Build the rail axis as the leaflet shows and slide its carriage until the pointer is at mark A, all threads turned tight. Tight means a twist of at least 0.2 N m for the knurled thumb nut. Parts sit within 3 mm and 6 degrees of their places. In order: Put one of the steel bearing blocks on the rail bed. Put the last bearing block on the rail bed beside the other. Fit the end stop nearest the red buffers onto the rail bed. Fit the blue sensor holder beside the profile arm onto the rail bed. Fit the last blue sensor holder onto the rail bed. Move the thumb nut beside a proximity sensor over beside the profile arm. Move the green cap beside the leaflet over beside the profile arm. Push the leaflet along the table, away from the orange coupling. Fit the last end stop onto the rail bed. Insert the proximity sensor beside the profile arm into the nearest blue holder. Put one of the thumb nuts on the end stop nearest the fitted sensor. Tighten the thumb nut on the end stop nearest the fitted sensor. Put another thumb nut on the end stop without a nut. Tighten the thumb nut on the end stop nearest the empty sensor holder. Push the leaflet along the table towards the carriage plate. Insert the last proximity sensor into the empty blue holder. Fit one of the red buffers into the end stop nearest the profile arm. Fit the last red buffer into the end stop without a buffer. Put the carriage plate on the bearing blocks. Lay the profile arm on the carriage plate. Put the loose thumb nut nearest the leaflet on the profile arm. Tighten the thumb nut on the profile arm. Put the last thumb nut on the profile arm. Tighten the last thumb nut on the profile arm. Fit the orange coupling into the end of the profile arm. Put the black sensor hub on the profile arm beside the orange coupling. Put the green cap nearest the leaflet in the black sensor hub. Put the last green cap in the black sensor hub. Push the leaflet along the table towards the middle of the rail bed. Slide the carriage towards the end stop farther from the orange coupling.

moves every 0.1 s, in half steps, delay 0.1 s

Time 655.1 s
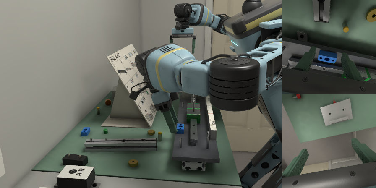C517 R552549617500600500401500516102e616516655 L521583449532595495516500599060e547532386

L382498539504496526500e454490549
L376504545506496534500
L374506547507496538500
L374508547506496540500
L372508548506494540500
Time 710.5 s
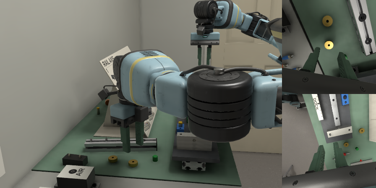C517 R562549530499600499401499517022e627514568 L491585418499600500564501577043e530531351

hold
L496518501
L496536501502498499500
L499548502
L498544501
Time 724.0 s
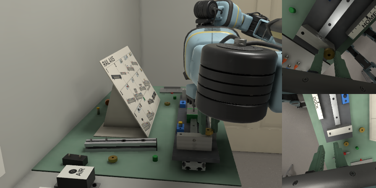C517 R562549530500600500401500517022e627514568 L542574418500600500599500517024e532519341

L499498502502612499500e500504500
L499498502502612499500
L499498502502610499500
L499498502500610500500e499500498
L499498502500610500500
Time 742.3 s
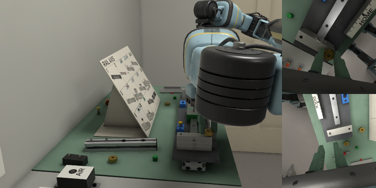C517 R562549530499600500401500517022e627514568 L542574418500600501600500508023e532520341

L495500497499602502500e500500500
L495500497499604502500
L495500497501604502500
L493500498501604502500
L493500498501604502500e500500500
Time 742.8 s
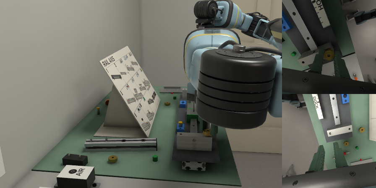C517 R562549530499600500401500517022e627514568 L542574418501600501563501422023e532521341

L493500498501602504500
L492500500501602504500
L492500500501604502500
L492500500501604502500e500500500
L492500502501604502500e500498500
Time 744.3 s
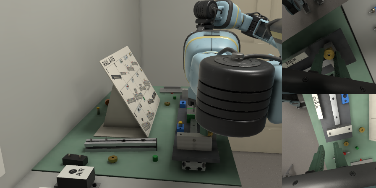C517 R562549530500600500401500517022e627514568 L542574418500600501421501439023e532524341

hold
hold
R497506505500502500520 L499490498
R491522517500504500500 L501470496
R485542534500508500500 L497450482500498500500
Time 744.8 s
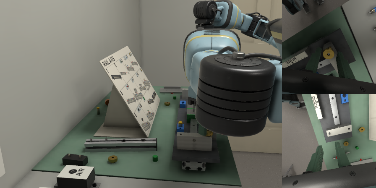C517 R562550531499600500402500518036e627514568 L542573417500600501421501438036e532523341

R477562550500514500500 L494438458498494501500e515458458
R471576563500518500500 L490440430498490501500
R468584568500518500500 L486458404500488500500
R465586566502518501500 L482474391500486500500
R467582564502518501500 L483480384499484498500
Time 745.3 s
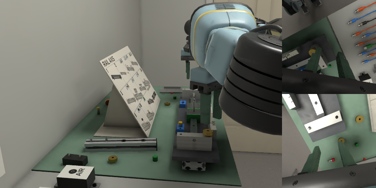C517 R554569546500600499405500531042e628519569 L540559400500600501426501432036e537516326

R473570558501516502500 L483482384498484499500e570500396
R479552544501512502500 L483482384498484501500
R487532527 L483480384498484501500
R493512512502504499500 L484482382500484500500
R499502502500502500500 L483484384500484500500
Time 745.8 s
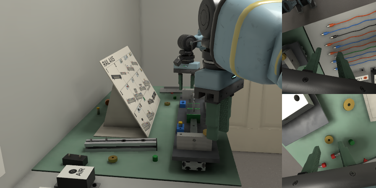C517 R549583558500600500409500541042e625522569 L535554369500600501437501422036e557518300

L482482391498486501500
R500500500 L487484406498488501500
L490488430498490501500
L491494457498494499500
L496498480
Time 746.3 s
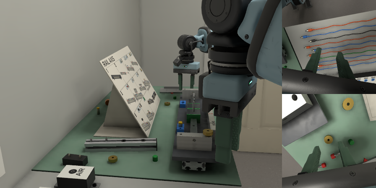C517 R549583558500600500409500542042e625522569 L532550344500600501447500415036e576521286

hold
hold
R501518498e498498501
R501538498500498500500e496496501
R500546500e496502499 L498500501
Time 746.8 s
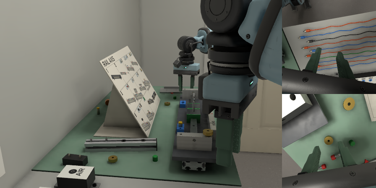C517 R549586557500600500409500542042e625522569 L532550342500600500447500415036e577521286

R500544500
R500536500
R500528500
R502516499
hold
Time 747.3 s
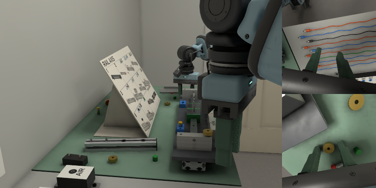C517 R549596557500600500409500541042e623523568 L531550342500600500447500415036e577521286

hold
R500500500500500500460
R500500500500500500460
R500500500500500500462
hold
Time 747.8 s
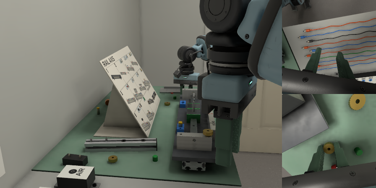C517 R549596557500600500409500541023e624523568 L531550342500600500447500415036e577521286

hold
hold
R513480496500494500500
R526456488500484500500
R526436476500456500500
R521426465500426500500
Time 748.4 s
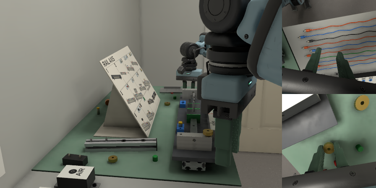C517 R552590556499600500405499532023e627524569 L531550342500600500447500415036e577521286

R515420458500408500500
R514422456501400498500
R514432454501398498500
R513446452499396498500e495486497
R513464452499396498500e495486497
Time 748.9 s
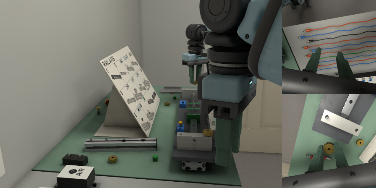C517 R557570544499600501415500447023e630522569 L531550342500600500447500415036e577521286

R512476455500396500500e493490498
R514490454500398500500e496496499
R514496456499404498500e494494500
R511498466499424498500
R506498477500448500500
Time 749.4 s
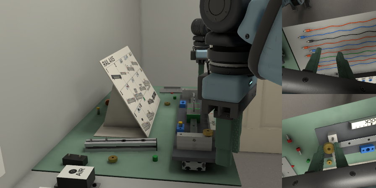C517 R561566532500600500491500400023e629519569 L531550342500600500447500415036e577521286

R503500489498472501500
hold
hold
R500502500
R500504500
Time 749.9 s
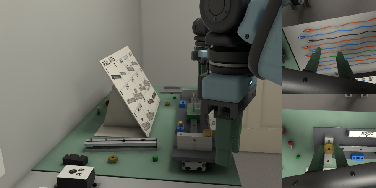C517 R561565530499600499509500400023e628519569 L531550342500600500447500415036e577521286

R500508500
R500508500
R500508500
R500508500
R500510500
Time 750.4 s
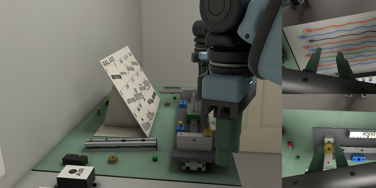C517 R561568530499600500509500400023e628519569 L531550342500600500447500415036e577521286

R500510500
R500510500
R500510500
R500510500
R500510500
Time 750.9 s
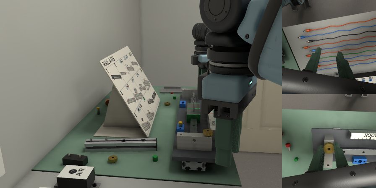C517 R561570530499600500509500400023e628520569 L531550342500600500447500415036e577521286

R500510500
R500510500
R500510500
R500506500
hold
R500500500
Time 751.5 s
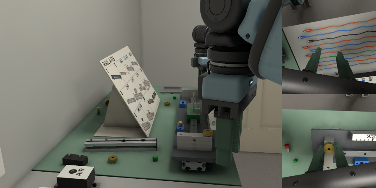C517 R561572530499600500509500400023e628521569 L531550342500600500447500415036e577520286

hold
hold
hold
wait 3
R500502500500506500500
R500502500500542500500
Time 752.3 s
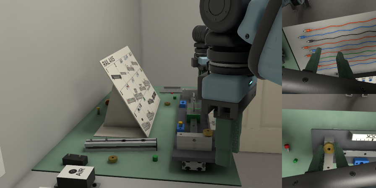C517 R561572530499600500509500400023e628521569 L531550342500600500447500415036e577521286

R500502500500582500500
R500502500500602500500
R500502500500606500500
R500502500500606500500
R500502500500606500500
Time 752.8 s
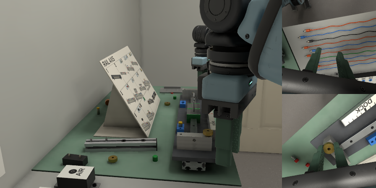C517 R561572530499600500435500424023e628521569 L531550342500600500447500415036e577521286

R500502500500606500500e498496501
R499502498500604500500
R499502498498604501500
R500502500498606501500
R500502500500606500500
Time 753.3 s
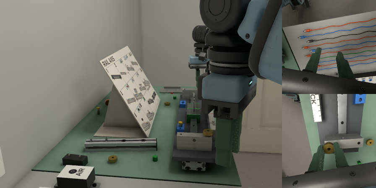C517 R561572530499600500401499512023e628521569 L531550342500600500447500415036e577520286

R500502500500604500500e500494500 Le499500498
R499502498500604500500
R499502498500606500500
R499502498498606501500
R500502500498606501500
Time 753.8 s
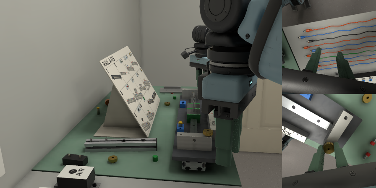C517 R561573530500600500455500589023e628521569 L531550342500600500447500415036e577520286

R500502500500604500500
R500500500500604500500
R499500498500606500500
R499500498500606500500
R499500498500604500500
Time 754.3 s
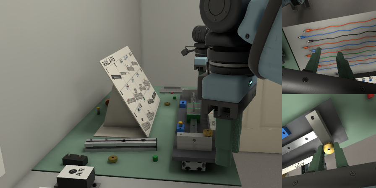C517 R561573530500600500549500587023e628521569 L531550342500600500447500415036e577520286

R500500500500604500500
R500500500500606500500
R500500500500606500500
R500500500500604500500
R499500498500604500500
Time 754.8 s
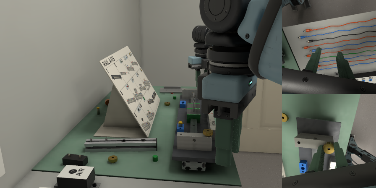C517 R561573530500600500600500508023e628522569 L531550342500600500447500415036e577520286

R500500500500604500500
R500500500500598500500
R500500500500562500500
R500500500500522500500
hold
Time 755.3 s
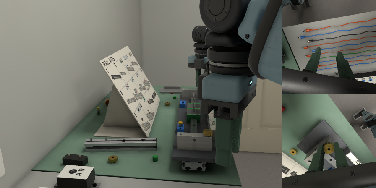C517 R561573530500600500578500437023e628523569 L531550342500600500447500415036e577520286

hold
R500500500500456500513
R500500500500410500500
R500500500500392500500
R500500500500390500500
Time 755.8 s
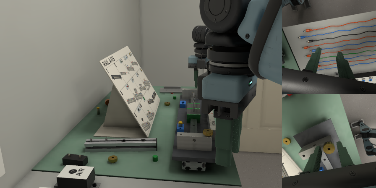C517 R561573530500600500597500474036e628523569 L531550342500600500447500415036e577520286

R500500500500390500500
R500500500500390500500
R500500500500390500500
R500500500500390500500e501494502
R500500500500390500500
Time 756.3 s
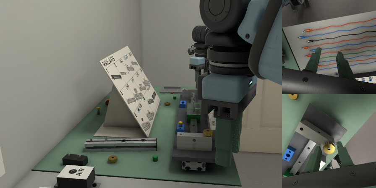C517 R561573530500600500572500569036e628524569 L531550342500600500447500415036e577520286

R500500500500390500500
R500502500500390500500
R500500500500390500500
R500500500500390500500
R500500500500390500500
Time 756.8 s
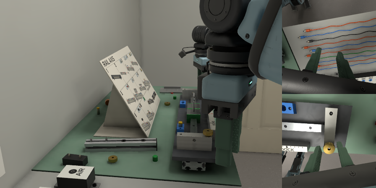C517 R561573530500600500477500597036e628523569 L531550342500600500447500415036e577520286

R500500500500390500500
R500500500500390500500e501494502
R500500500500390500500
R500498500500390500500
R500500500500390500500
